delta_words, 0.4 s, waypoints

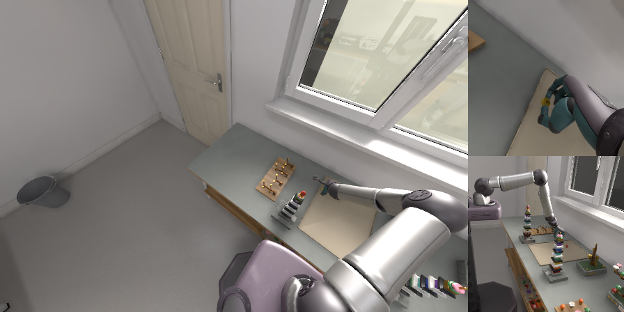R 543 884 397, 0 100 0, 66 0 75, 8, tips 18 31 106, 18 63 108, 6 45 63, -10 42 56, -22 41 51. Base. Camera 933, 0 80 60, 100 0 0

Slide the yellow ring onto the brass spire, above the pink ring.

R right 46 up 104 near 114 tipright 1 close 8t500503498i501495498m500500500r500500500l500500500 B500500500
